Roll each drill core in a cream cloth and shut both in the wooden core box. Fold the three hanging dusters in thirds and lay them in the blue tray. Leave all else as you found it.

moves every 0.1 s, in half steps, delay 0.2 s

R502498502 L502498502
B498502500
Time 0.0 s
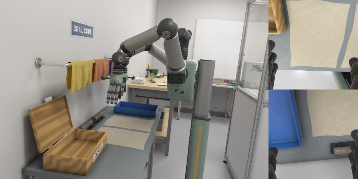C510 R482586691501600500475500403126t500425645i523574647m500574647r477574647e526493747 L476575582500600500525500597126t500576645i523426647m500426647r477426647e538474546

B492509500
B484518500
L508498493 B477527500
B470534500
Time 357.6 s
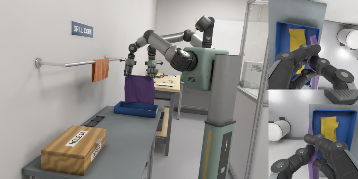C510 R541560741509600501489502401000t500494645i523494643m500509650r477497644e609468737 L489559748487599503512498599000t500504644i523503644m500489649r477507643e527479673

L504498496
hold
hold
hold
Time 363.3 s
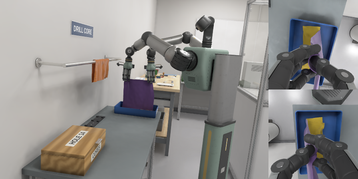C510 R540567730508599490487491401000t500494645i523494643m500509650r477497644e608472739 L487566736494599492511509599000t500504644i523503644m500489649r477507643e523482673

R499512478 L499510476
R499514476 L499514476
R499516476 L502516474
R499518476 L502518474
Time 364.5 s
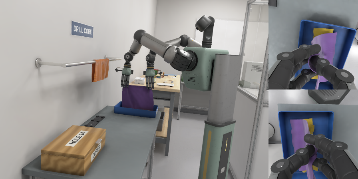C510 R538578716508599490487491401000t500494645i523494643m500509650r477497644e603478738 L485577722494599492511509599000t500504644i523503644m500489649r477507643e510481659

R502504496 L502504492
hold
R504498500
hold
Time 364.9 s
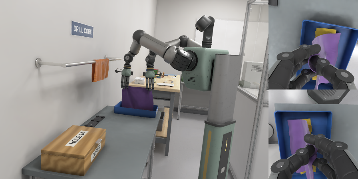C510 R537580715508599490487491401000t500494645i523494643m500509650r477497644e602480738 L485579720494599492511509599000t500504644i523503644m500489649r477507643e508481657

hold
hold
L504496500
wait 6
R504508500502500500500 L504508502
R504516502 L504518504e499526514
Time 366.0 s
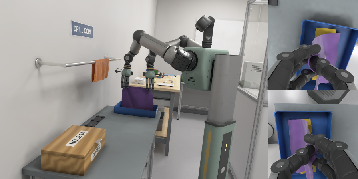C510 R537580715507599490487491401000t500494645i523494643m500509650r477497644e602480738 L485579721494599492511509599000t500504644i523503644m500489649r477507643e508481657

R504520506502498500500 L503520508e497532514
R503518512502498500500 L501518512502500500500e497528512
R505514516504500500500 L505514516504500500500
R507514518 L507514516
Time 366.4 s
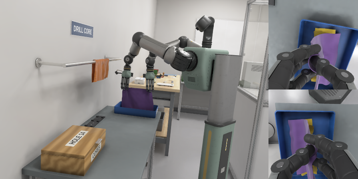C510 R538584716508599492488493401000t500494645i523494643m500509650r477497644e601481738 L485583722494600492511508599000t500504644i523503644m500489649r477507643e507485658

R507512518502500500500 L507514516502500500500
R505514518502500500500 L505514518504500500500
R505514518504500500500 L505514518
R505516518 L505514518502500500500
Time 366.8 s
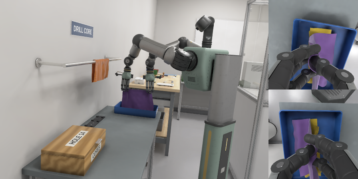C510 R538587720508599494488495401000t500494645i523494643m500509650r477497644e601483739 L486586726494600494511506599000t500504644i523503644m500489649r477507643e508488661

R505516520502500500500 L505516518502500498500
R505514520502500500500 L505514520504500500500
R505514520504500500500 L507514520504502500500e505532516
R507516520 L507516518
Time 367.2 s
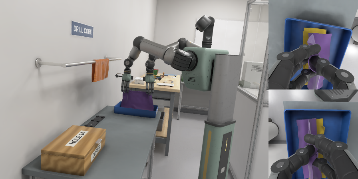C510 R539591725508600496488497401000t500494645i523494643m500509650r477497644e601485740 L486590731495600496511504599000t500504644i523503644m500489649r477507643e509492664

R507516520502498500500 L505516518504500500500
R505514520502500500500 L505514520
R505514520504500500500 L507514520504500500500
R505514520 L507516518
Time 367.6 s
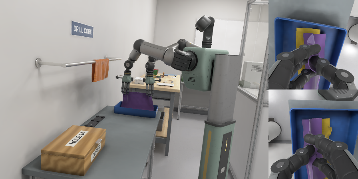C510 R539595729508600497489498401000t500494645i523494643m500509650r477497644e601487741 L487594735494600499512502599000t500504644i523503644m500489649r477507643e510497667

R505514518504500500500 L505514516
R505514518 L505514518502500500500
R505514518502500500500 L505514518504500500500
R505514518502500500500 L505512516504500500500
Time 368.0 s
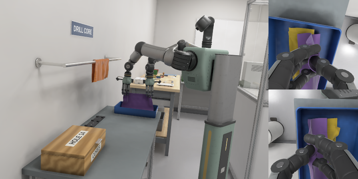C510 R540598734508600500488501401000t500494645i523494643m500509650r477497644e600489741 L488597740495600500512501599000t500504644i523503644m500489649r477507643e513501671

R505514516 L505512514e519534521
R505512516502500500500 L503512514502500500500e517536521
R503512518504500500500 L505514516504500500500e517534519
R503510516 L505512512e521524517
